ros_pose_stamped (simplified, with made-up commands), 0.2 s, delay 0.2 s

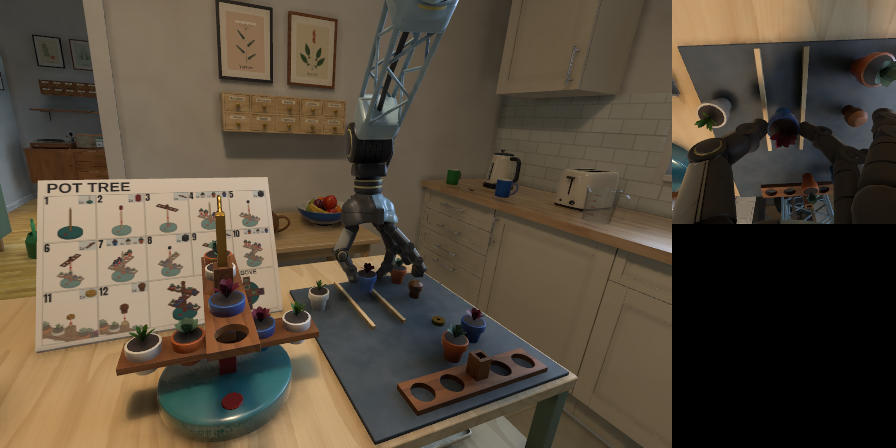R 776 -89 83, -11 0 -99, -33 -94 4, 38, tips 0 -33 176, 30 116 164, 0 29 178, -30 116 164. Camera 285 389 399, 75 -59 -29, -60 -80 5
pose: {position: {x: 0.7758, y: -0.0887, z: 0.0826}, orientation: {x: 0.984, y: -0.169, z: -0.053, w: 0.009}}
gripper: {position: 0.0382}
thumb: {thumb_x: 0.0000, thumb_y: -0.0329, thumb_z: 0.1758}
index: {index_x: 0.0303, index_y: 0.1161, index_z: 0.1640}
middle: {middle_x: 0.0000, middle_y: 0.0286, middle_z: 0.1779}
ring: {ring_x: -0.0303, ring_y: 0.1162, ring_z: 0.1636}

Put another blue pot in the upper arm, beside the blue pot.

pose: {position: {x: 0.7409, y: -0.0239, z: 0.1391}, orientation: {x: 0.987, y: -0.150, z: -0.055, w: 0.014}}
gripper: {position: 0.0231}
thumb: {thumb_x: 0.0000, thumb_y: -0.0241, thumb_z: 0.1736}
index: {index_x: 0.0303, index_y: 0.1032, index_z: 0.1726}
middle: {middle_x: 0.0000, middle_y: 0.0153, middle_z: 0.1742}
ring: {ring_x: -0.0303, ring_y: 0.1034, ring_z: 0.1722}
